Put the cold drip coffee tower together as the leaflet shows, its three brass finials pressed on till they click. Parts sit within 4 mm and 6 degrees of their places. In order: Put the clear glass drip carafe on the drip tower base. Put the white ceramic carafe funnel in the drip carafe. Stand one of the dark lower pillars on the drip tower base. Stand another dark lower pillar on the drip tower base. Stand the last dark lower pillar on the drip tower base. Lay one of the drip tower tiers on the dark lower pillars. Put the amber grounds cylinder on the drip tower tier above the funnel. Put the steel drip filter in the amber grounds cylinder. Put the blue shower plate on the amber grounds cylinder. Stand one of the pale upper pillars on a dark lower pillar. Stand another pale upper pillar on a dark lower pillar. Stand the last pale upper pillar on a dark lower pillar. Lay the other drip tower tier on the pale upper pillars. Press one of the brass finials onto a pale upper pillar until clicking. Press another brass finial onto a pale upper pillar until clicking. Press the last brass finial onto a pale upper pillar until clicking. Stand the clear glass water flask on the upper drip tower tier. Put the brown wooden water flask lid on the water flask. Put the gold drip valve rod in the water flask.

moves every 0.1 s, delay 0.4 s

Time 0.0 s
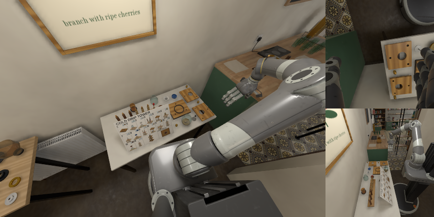C557 R634660377500600500403500476153t500408676i530590678m500590678r470590678e592551297 E486556

hold
R500497500
R500490500e500491500
R500482500e500482500
R500476500e499478500
R500477500e499479500
R500478500e500479500
R500482500e501480500
R500489500e502485501
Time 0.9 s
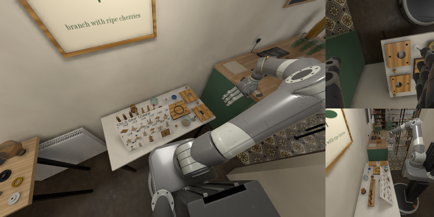C557 R634659377500600500403500476153t500408676i530590678m500590678r470590678e592552297 E486556

hold
hold
hold
hold
hold
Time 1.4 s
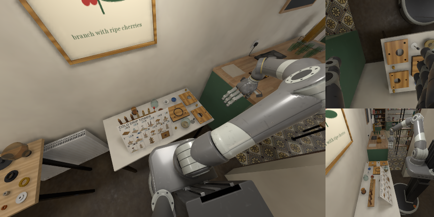C557 R635660377500600500403500476153t500408676i530590678m500590678r470590678e592552297 E486556

B501500497
B504500487
B510500472
R501500499 B515499457
B519499445
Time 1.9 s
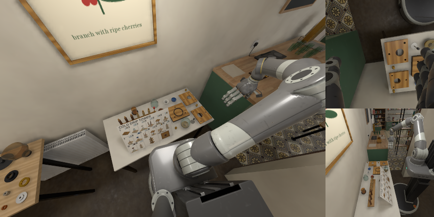C557 R634660377500600500403500476153t500408676i530590678m500590678r470590678e592552297 E486556

B521499437
B523499431
B524498429
R501500500 B523498432
B521499441
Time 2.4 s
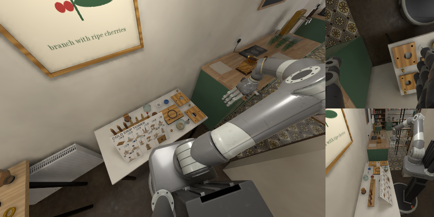C557 R635660377500600500403500476153t500408676i530590678m500590678r470590678e591551297 E486556

B517499452
R498499500 B513499462
B508500477
R499500500
R498500501
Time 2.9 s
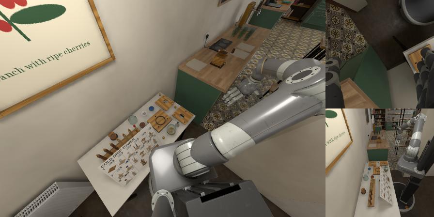C557 R635660377500600500403500476153t500408676i530590678m500590678r470590678e591552297 E486556

hold
hold
hold
E512505
E539516
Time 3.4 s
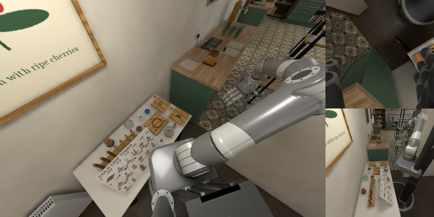C557 R634660377500600500403500476153t500408676i530590678m500590678r470590678e592551297 E486556

E570529
E594538
E599540
E583534
E552521
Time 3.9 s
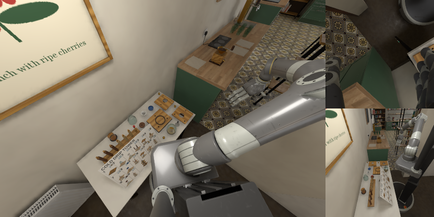C559 R647660365500600500401500485153t500408676i530590678m500590678r470590678e597551289 E491558

hold
hold
hold
hold
hold
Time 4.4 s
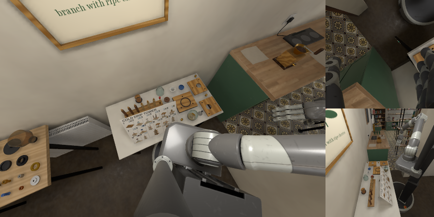C569 R688657293500600500404500527153t500408676i530590678m500590678r470590678e612548244 E516568

hold
Rr500501500
Ri500507497r500507497
Ri500517491r500517491
Ri500523487r500522487
Ri500522486r500517490
Ri500515489r500515489
Ri500511492r500511492
Rr500509493
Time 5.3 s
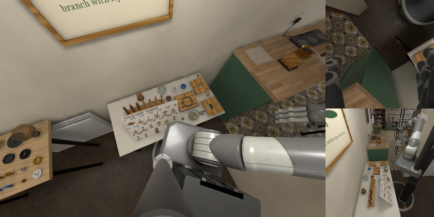C569 R689657290500600500404500529153t500408676i530597675m500590678r470598675e612548242 E517569

Ri500504497r500506496
R498500501t500505500m500495500
R491502504t500512500m500488500
R482505509500499500500t500511500m500489500
R469509516500498500500t500510499m500490499
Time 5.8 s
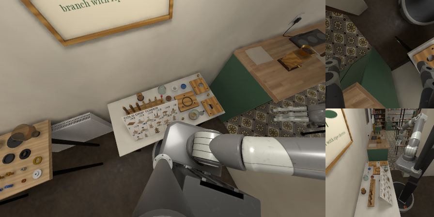C569 R689657290500600500404500529153t500407676i530624658m500590678r470622659e612548242 E517569

R459512522501498500500t500508499m500490499
R450514526501497500500t500507500m500489500
R446514528501497500500t500507500m500488500
R445515529501497500500t500507500m500488500e487488508
R446516528501496500500t500507500m500488500
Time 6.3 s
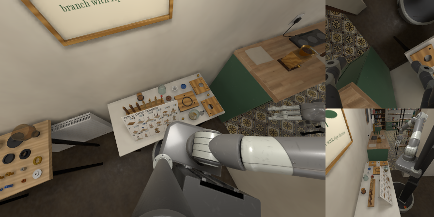C569 R682659294500600500404500528134t500420676i530625657m500576678r470623658e609545243 E517569

R446516528502496500500t500508499m500488500
R445515529502496500500t500508499m500488500
R445515529501496501500t500509500m500495500
R446516528501496501500t500509500m500495500
R446516528502496500500t500510500m500496500
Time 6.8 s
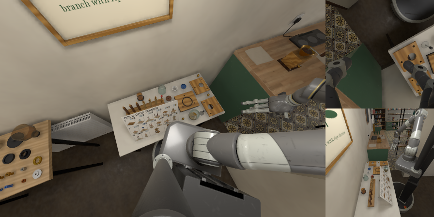C569 R653668309501600502402501522105t500430676i530625657m500558678r470623658e601538249 E517569

R446515528502496500500t500510500
R445515529502496501500t500510500
R446516529502495501500t500503500i500499500m500493499r500501499
R446516528501495500500t500512499i500497503m500479496r500498502e495505532
R445515528501496500500t500503500i500500499m500497500r500501499e493506535
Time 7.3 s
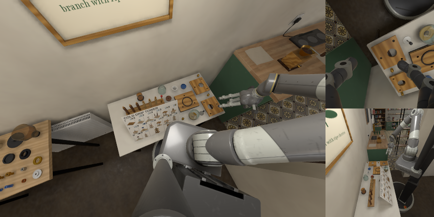C569 R623676325501600504401501515081t500443676i530625657m500547678r470623658e596534260 E517569

R445515529502496500500t500502500i500504496m500507501r500503497e489506539
R446516529502495501500i500503497m500512502r500503497e485507541
R446516528502495501500r500503497e482509541
R446515528502496500500e480510541
R446515528502496500500r500504496e477512541
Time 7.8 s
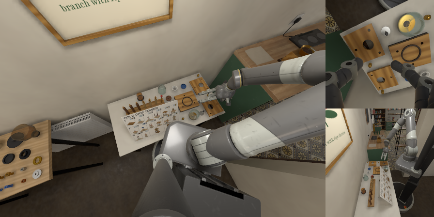C569 R593685341501600506400501507055t500455676i530621660m500533676r470622660e593536279 E517569

R446515529502496500500
R445515529501496500500
R445515529501496500500
R446515528502496500500
R446515528502496501500
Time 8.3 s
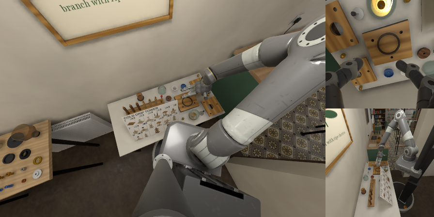C569 R563694357500600509400500499067t500454676i530624657m500544678r470622659e582541302 E517569

R446515528502496501500
R446515529502496500500
R446516529502496500500e470526526
R447516528502497501500e472529524
R452516525502497501500e472527520
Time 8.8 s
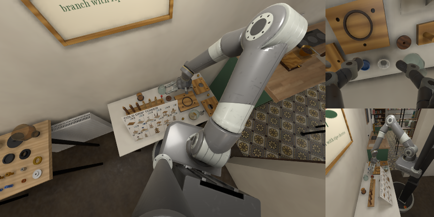C569 R533703373499599511400500492067t500454676i530624657m500544678r470622659e566551322 E517569

R458515522502497500500e474526517
R470513516e481521512
R482510510e488513507
R493505504e495506503
Re499500500
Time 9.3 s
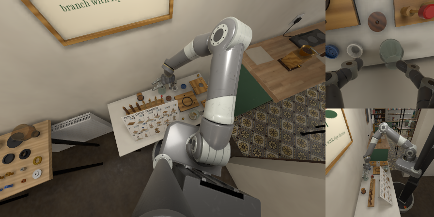C569 R503712388498599513401500486067t500454676i530624657m500544678r470622659e550566336 E517569

hold
hold
R501505501
R501511501
R501515500
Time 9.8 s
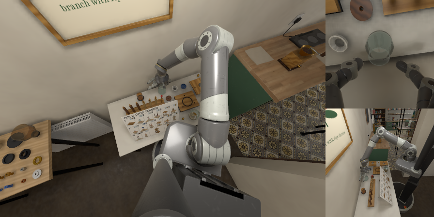C569 R494716393498599514401501484067t500454676i530624657m500544678r470622659e544573340 E517569

R501515500
R501513500
R500510500
R499505500
hold
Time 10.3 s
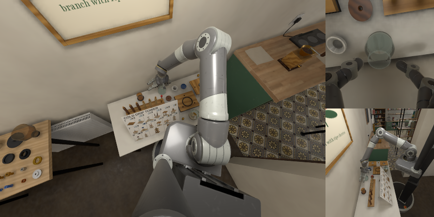C569 R494720393498599514401500484067t500454676i530624657m500544678r470622659e543576341 E517569

hold
R501500500
hold
hold
Rt500508500m500492500r500503497
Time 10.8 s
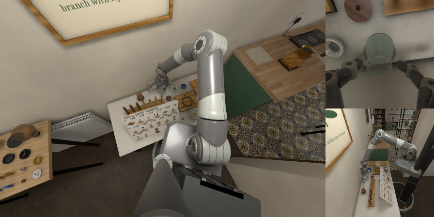C569 R494725393498599514401500484067t500454676i530624657m500544678r470622659e542579343 E517569

Rt500512500m500488500
Rt500512500m500488500
Rt500512500m500489500
Rt500503499i500499501m500494498r500503498
Rt500508498i500494505m500485496r500499500
Rt500513496i500493506m500477493r500495504
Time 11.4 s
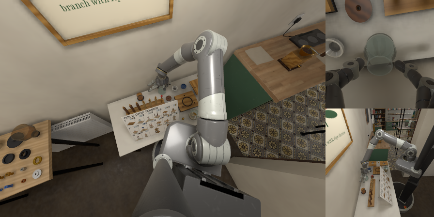C569 R495725393498599514401500484056t500459676i530624657m500538678r470621660e542579343 E517569

Ri500492506r500492506
R501496500t500516496i500492506m500476493r500492506
R501489499i500492506r500492506
R508481496500501500500i500492505r500492505
R518474490500503500500i500492505r500492505
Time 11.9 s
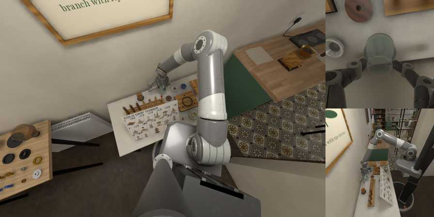C569 R495725393498599514401500484046t500464676i530620661m500533678r470620661e542579343 E517569

R531474484500505501500i500492505r500492505
R541478478500507500500i500492505r500492505
R548485475499507500500i500492504r500492504
R550490474499507500500i500493503r500495502
R552494474499508500500
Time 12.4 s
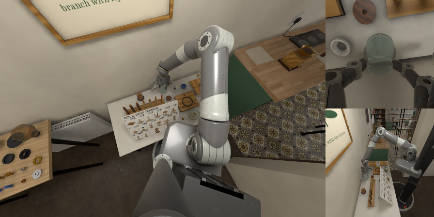C569 R499718391499599514401501486046t500464676i530608669m500533678r470607670e545572339 E517569

R551496473499508500500i500497502r500497501
R551498473500508499500e519485484
R551500474500508499500e517487485
R547502475499507500500e513491488
R542505478499505500500e509495492
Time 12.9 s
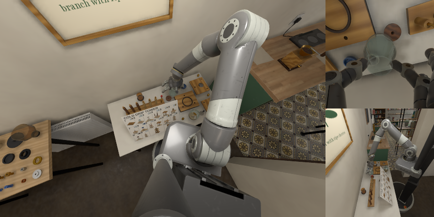C569 R524710378500599514400500500046t500464676i530597675m500533678r470597675e556556329 E517569

R532508483499504499500e503499499
R519510490e497503505
R509509495e494504506
Re495502503
hold
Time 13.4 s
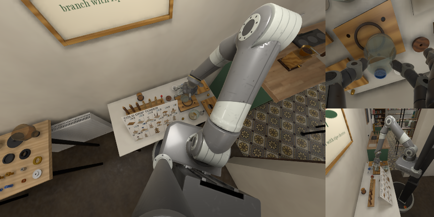C569 R550711364501599514401500513046t500464676i530595677m500533678r470595676e564550322 E517569

hold
R500501500
R500503500
R500504500501500500500
R500504500e492502503
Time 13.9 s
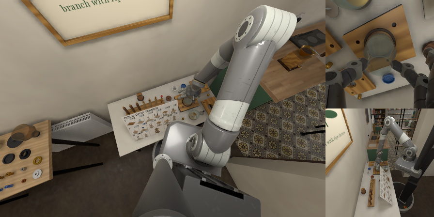C569 R556714361503599513401500515046t500464676i530595677m500533678r470595676e563551323 E517569

R500503499e498503502
R502503499e495502503
R500503500e491502504
R499504501e490503504
R500504500e485503505
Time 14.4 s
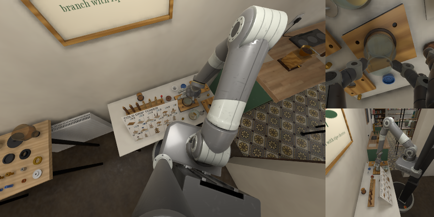C569 R556716361503599514401500515046t500464676i530595677m500533678r470595676e560552325 E517569

R500504499e478503506
R500502500e480502505
R500501500500500500500e489501502
R500500500e504500500
hold
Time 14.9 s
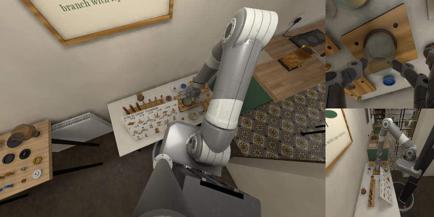C569 R556718361502599514401500515046t500464676i530595677m500533678r470595676e555554327 E517569

hold
hold
hold
hold
Rt500511498m500483496
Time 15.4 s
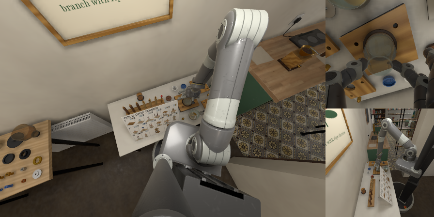C569 R556719361502599514401500515046t500464676i530595677m500533678r470595676e551554328 E517569

R500499500t500503499m500495499e508499499
Rt500499500m500501500
Rt500498500m500502500
Rt500497500m500503500
R500499500t500496500i500502499m500504500r500502499e505499498
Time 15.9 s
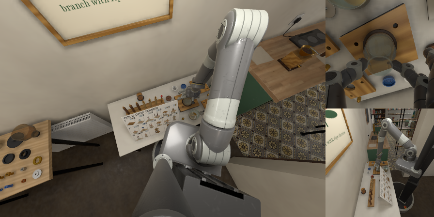C569 R556719361502599514401500515046t500464676i530595677m500533678r470595676e551554328 E517569

R500494500t500488500i500515491m500511500r500515492e521496492
R500487500i500521487r500517491e532492486
R497477505t500493500i500519487r500516490e534488481
R491474512i500513491r500515489
R480487526i500509494m500501500r500512491
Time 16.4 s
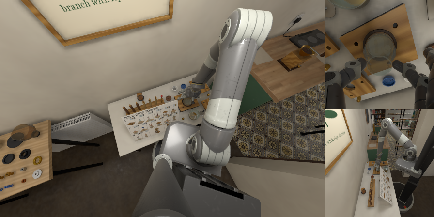C569 R556718361502599514401500515054t500461676i530595677m500537678r470595676e554554327 E517569

R470505539i500506495r500509493
R466519545i500504497
R467526544
R469529541
R470531540
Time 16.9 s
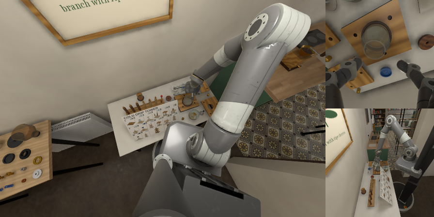C569 R551709368503599514401500515072t500451676i530621660m500547678r470620661e567550322 E517569

R474532536
R479531529
R487524519
R493518510
R498509504
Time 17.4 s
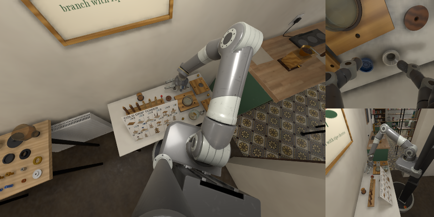C569 R534723391502599513401500515072t500451676i530624657m500547678r470624657e561571337 E517569

hold
hold
R501500500
hold
hold
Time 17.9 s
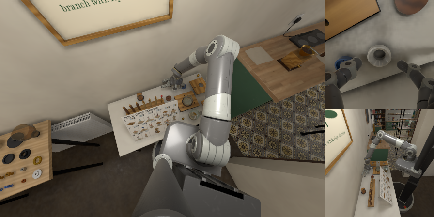C569 R527735400502599513401500515072t500451676i530624658m500547678r470624657e556584344 E517569

R500505500
R500511500
R500514500
R500513500
R500511500
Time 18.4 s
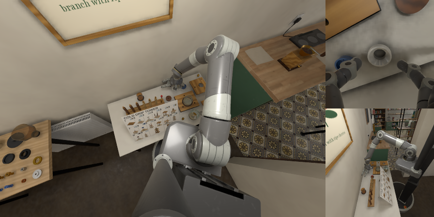C569 R527735400502599514401500515072t500451676i530624658m500547678r470624657e556584344 E517569

R500509500
R500506500e503506501
Re504503500
hold
hold
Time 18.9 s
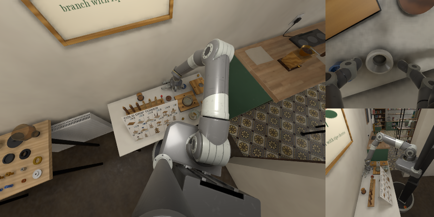C569 R527741400502599514401500515072t500451676i530624658m500547678r470624657e555589345 E517569

Rt500504500m500496500
Rt500512500m500488500
Rt500512500m500488500
Rt500507500m500494500
Rt500504499m500494499r500499501
